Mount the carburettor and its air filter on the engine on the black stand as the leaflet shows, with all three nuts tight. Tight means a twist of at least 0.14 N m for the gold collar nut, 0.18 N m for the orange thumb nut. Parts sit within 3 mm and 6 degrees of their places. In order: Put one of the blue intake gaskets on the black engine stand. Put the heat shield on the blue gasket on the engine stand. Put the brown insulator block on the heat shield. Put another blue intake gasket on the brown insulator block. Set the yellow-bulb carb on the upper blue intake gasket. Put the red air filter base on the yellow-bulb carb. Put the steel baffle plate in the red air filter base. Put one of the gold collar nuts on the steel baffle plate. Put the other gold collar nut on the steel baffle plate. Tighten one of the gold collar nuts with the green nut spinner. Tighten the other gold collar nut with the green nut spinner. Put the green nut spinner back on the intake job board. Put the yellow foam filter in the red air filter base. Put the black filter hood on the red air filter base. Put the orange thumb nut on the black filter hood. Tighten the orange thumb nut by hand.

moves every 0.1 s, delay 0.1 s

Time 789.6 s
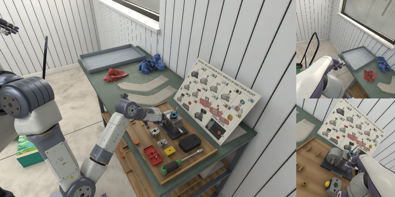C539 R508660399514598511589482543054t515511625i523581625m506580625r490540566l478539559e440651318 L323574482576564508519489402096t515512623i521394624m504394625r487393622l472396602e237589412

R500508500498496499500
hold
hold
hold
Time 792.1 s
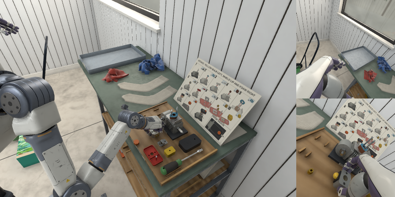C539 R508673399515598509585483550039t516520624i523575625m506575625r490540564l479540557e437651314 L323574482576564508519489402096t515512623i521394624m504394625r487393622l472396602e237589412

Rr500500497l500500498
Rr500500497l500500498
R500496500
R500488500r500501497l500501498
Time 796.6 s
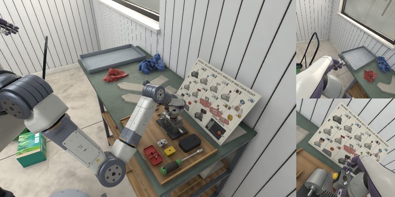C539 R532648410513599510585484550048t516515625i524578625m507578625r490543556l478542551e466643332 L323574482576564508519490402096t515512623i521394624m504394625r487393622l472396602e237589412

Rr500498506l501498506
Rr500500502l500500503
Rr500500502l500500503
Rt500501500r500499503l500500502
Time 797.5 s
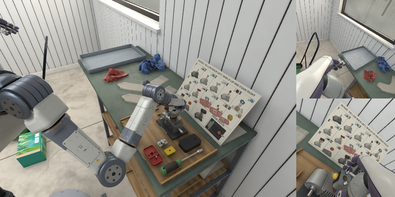C539 R532648410513599510585484550053t515513625i524581625m507581625r490540565l479540559e466643332 L323574482576564508519490402096t515512623i521394624m504394625r487393622l472396602e237589412

R497471496500500501500t500494500i500506500m500506500
R492470488499500502500
R483480475498500503500
R475498463497500503500
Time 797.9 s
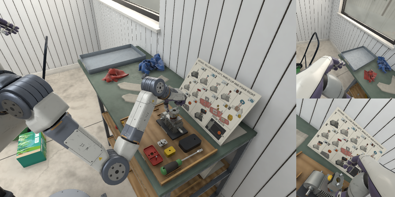C539 R530638407512599509585485550063t515508625i524586625m507586625r490540566l479539559e469641332 L323574482576564508519489402096t515512623i521394624m504394625r487393622l472396602e237589412

R469514455497500503500
R468520452498500503500
R468520452498499503500
R467520452497499504500
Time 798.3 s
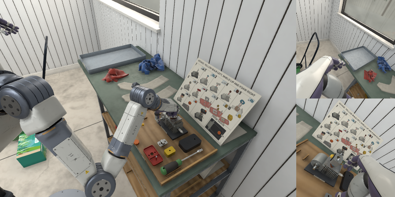C539 R518642390508599507586490550065t515507625i524587625m507587625r490540566l479539559e459645321 L323574482576564508519490402096t515512623i521394624m504394625r487393622l472396602e237589412

R469523453497500504500
R471529457497500504500
R478538467497500504500
R487547481e465494474
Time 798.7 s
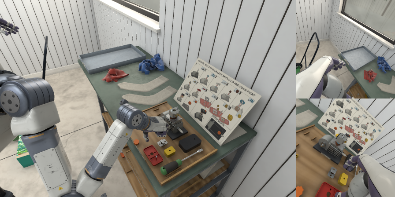C539 R506652372503600503586495551065t515507625i524587625m507587625r490540566l479539559e439647306 L323574482576564508519490402096t515512623i521394624m504394625r487393622l472396602e237589412

R495548492498500503500e480491477
R499538498e493490482
R500522500e500491488
R500513501e503492489
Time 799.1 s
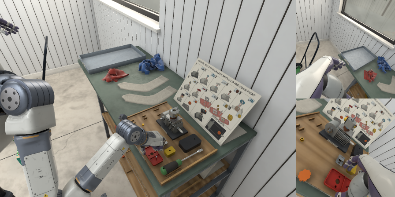C539 R504667369500600501586499551065t515507625i524587625m507587625r490540566l479539559e430644298 L323574482576564508519489402096t515512623i521394624m504394625r487393622l472396602e237589412

R500506500e504494493
hold
hold
hold
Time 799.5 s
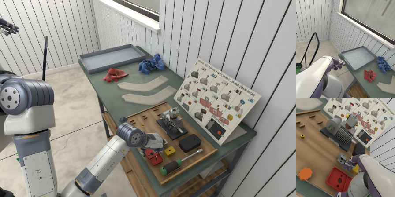C539 R504671369500600501586499551065t515507625i524587625m507587625r490540566l479539559e431642295 L323574482576564508519489402096t515512623i521394624m504394625r487393622l472396602e237589412

R500506500499499500500
R500511500
R500514500499500501500
R500511500
R500507500
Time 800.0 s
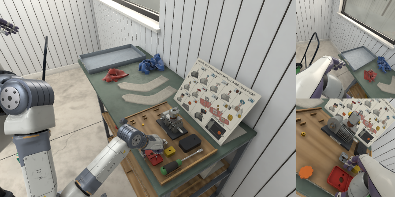C539 R504674369500600500586500552065t515507625i524587625m507587625r490540566l479539559e430642295 L323574482576564508519490402096t515512623i521394624m504394625r487393622l472396602e237589412

hold
hold
Rt500505500i500494500m500495500
hold
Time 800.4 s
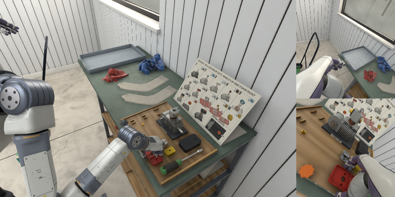C539 R504676369499600500586501551065t515507625i524587625m507587625r490540566l479539559e429642295 L323574482576564508519490402096t515512623i521394624m504394625r487393622l472396602e237589412

Rt500505500i500494500m500495500
Rt500504500i500495500m500495500
Rt500504500i500495500m500495500
Rt500499500i500500501m500495500
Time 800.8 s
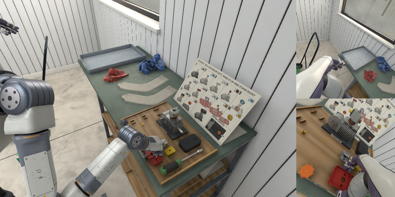C539 R504676369500600500586501551053t515512625i524580625m507581625r490540566l479539559e429642295 L323574482576564508519490402096t515512623i521394624m504394625r487393622l472396602e237589412

Rt500503500i500499500m500499500
Rt501509499i499497499m500498499r500500498l500500499
Rt501515498i499493499m499496499r500500497l500500497
Rt501515498m499494499r500500497
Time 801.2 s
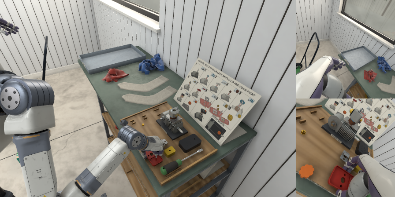C539 R504676369499600500586501551051t515513625i524579625m507579625r490540566l479540559e429642295 L323574482576564508519490402096t515512623i521394624m504394625r487393622l472396602e237589412

Rt501515498i500491499m500492498r500500497l501501498
Rt500514498r500500497l501501498
Rr500500497l501501498
Rr500500497l500500498
